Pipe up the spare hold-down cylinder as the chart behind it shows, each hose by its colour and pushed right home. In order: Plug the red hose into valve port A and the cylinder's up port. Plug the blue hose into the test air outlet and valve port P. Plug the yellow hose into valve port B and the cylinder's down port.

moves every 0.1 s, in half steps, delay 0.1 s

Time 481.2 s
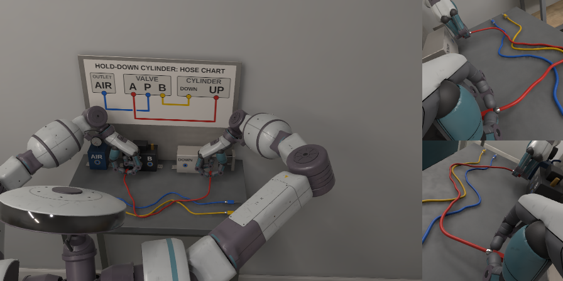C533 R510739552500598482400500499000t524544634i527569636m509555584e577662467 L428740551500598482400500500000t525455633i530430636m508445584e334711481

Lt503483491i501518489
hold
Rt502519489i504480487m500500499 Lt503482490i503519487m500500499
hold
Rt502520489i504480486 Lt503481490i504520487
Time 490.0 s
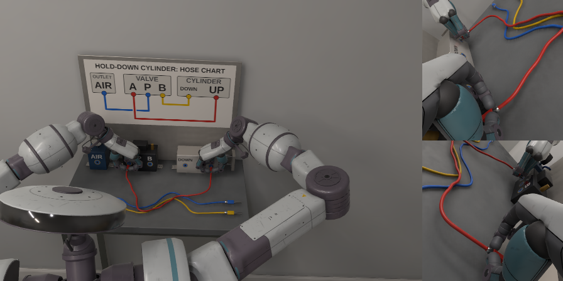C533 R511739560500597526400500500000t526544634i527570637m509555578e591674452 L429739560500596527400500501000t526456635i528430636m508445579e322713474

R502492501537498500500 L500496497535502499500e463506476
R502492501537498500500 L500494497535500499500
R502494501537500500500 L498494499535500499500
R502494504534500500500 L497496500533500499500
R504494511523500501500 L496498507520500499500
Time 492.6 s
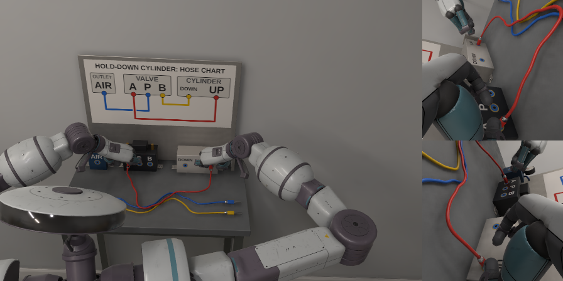C533 R513727551503581558401494513013t525534633i526581636m509555586e604698429 L425727551498581558401506488013t525466633i526419635m508444586e306712462

R523500464487546521500 L457502468487454478500m500501505e462512462
R523500467487546521500 L457502468488454477500m500501503
R523500467487546521500 L457500468490452478500
R526502467487548521500t499500500 L457502468489452480500
R527502468490548521500 L457502468489454480500
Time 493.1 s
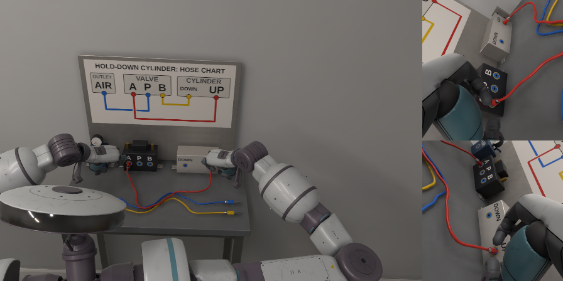C533 R520727541509589545419480555012t525535633i526581635m509554592e605714419 L413727541493588547419522446012t525465634i526419635m508446592e297716453

R525502468490546521500 L457502468489452480500
R525504468487546521500 L457502468487452478500e483506477
R525506468487546521500 L457504468489454480500
R525512468487546521500 L455510466489454480500
R525520468489546519500 L454522468489452480500
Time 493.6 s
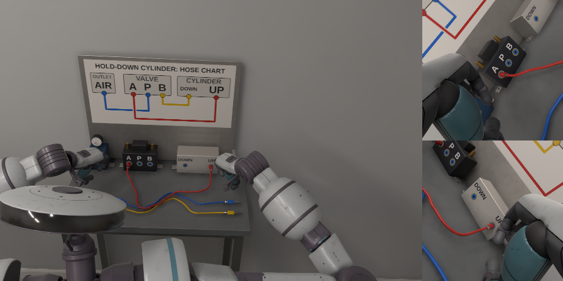C533 R527728531507595532456474586012t524535633i526581635m509554592e604726411 L401728532494594533455527415012t525465634i526419635m508446592e292720445

R526530470487546518500e498524477 L457532471487454481500
R524536473488542516500e498522477 L461540472489458482500
R520538477490534515500e497522479 L467540477491464487500
R514534481492526512500 L474536481492472491500
R509522489495516506500 L486522488494486495500
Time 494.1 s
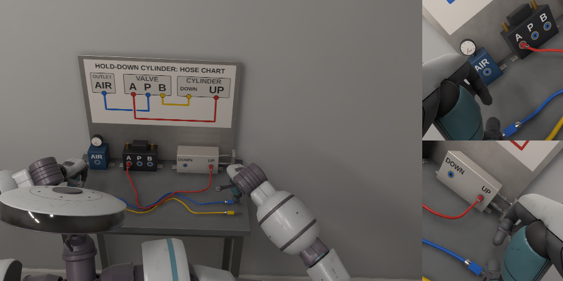C533 R532737523500598521495479598012t524535633i526581635m509554592e603734405 L390737524500597523495523403012t525465634i526419635m508446592e289727439

L495508496498496499500
hold
hold
R495506503497500500500 L510504506503500500500e505498507
R489510506494500500500 L519508511507500501500
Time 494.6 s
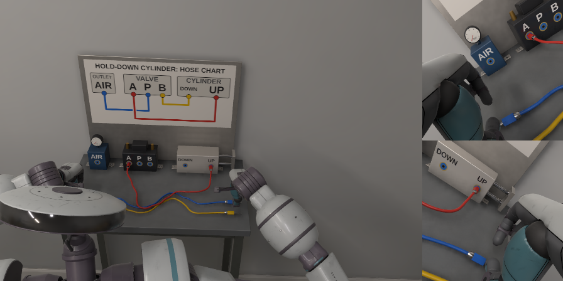C533 R533739522500598520500480598012t524535633i526581635m509554592e603733406 L389739523500598522500522402012t525465634i526419635m508446592e289727439

R484514513493498499500 L524516512510500501500
R483518514490498499500 L524524512510500501500
R485524511 L516530503498500499500
R489530506494500500500 L504532493486500498500
R494526498492500501500 L499524489477500499500
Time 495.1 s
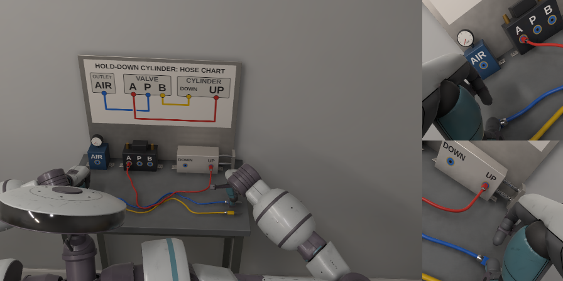C533 R529744525500599513499487599012t524535633i526581635m509554592e605726411 L394745525501597525500525403012t525465634i526419635m508446592e292731441

R498520490490500499500 L501516490473500501500
R501514493489500501500 L502512494475500502500e510484522
R501510496489500501500 L501510498479500500500
R501506498490500499500 L499508502484500500500
R500506500493500499500 L499506502489500501500
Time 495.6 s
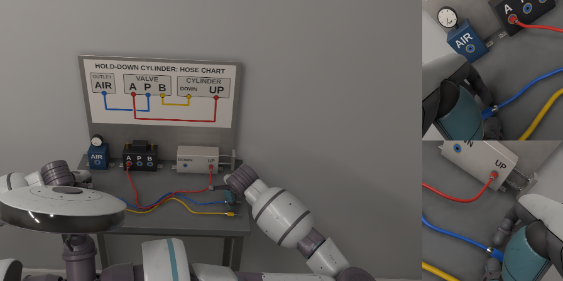C533 R529749523500600503499497600012t524535633i526581635m509554592e605722413 L395749522500600504500504400012t525465633i526419635m508446592e294729446

R499504502 L500504500494500500500t499500500
R499504502497498500500i499500500 L500504500
hold
R500504500i499501501
Rt501501500i500499501 Lt500499500i500501501
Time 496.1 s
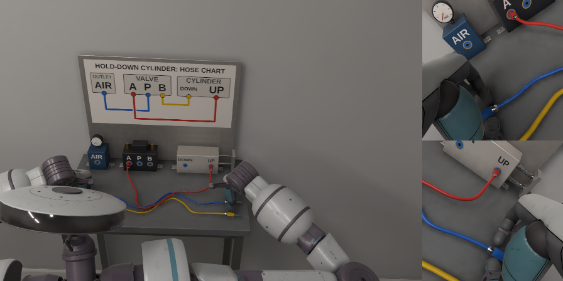C533 R529749523500600500498500600012t524535633i526581635m509554592e605721414 L394749522500600500500500400011t524464633i526419635m508446592e295729447

Rt500505500i500496501 Lt500496500i500504501
hold
Ri501496501 Lt500496500i500504501
Ri500496501 Li500504501
Rt500502500i500496501 Lt500498500i500505500
Rt500502500i500496501 Lt500498500i500505500
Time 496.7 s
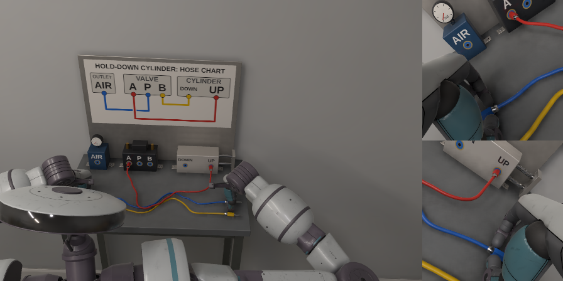C533 R529749523500600500498500600003t524541633i527574635m509554592e605721414 L394749522500600500500500400003t524459633i527426635m508446592e295729447

Rt500503500i500496501 Lt500497500i500505500
Rt501502499i501497499 Lt500498498i500502499
Rm500500499 Lm500500499
R500502500t501504498i501497498m500500498 L500502500t501496498i501503499m500500498
R498482499i500497499 L500486500
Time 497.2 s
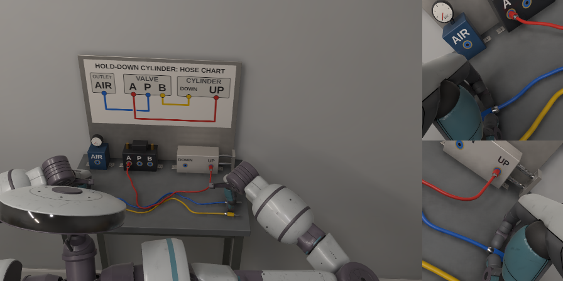C533 R529749523500600500498500600001t524542633i528572635m509554592e605721414 L394749522500600500500500400001t524459632i527428635m508446592e295729447

R498458496m500500498 L500468500500502500500m500500498
R493432483502494501500 L500444500498506499500i500503499
R485414468500488503500t500503499i501497499 L500426500498510499500t500497499i500504498
R476408445500480506500t500504499i501496499m500500499 L500410500498520499500t500496499m500500499e496452510
R466410426500472506500i501495498 L499404502497530497500t500495499i501505498e493450508
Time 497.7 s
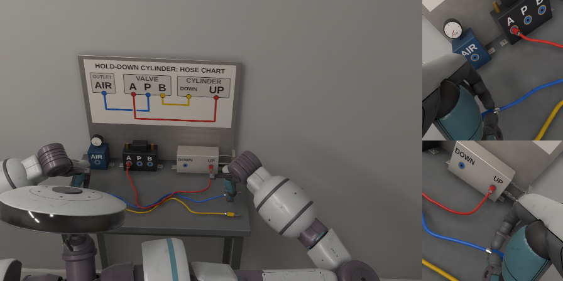C533 R525730516498600501490499599000t525543633i528571635m509555590e605721415 L394733522501600499491499400000t524457633i527430635m509446590e295721449

R453418423499464507500t500505498i501494498m500500498 L499418504495540496500t500495498m500500498e495464503
R437428432499458510500t500506498i501494497 L501440508495544496500t500494498i501506497e494480500
R416454469499454510500t500507497i501493496 L500464516497544495500t500493497i501507496
R394484506499452510500t500508497i501492496 L500484518497544495500
R383504534500450513500 L500498521495544493500t501492497i502508496m500500499
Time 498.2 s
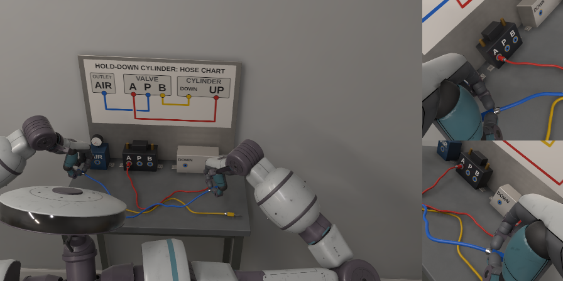C533 R506715504491600500453496588000t524544633i527570635m509555588e605713421 L395718525503600495453497412000t524457633i527430635m509446588e295716450

R383512544501452514500 L500506521494544495500
R383516547501452514500t501509496i502491495m500500499 L502510523495544496500t501491496i502510495
R383516547501452514500 L503514524497544495500
R383520552501454514500t501510495i502489494m500500499e447372592 L501520527497544495500
R386526558502456513500 L501524530495544496500t501490495i502511494m500500499
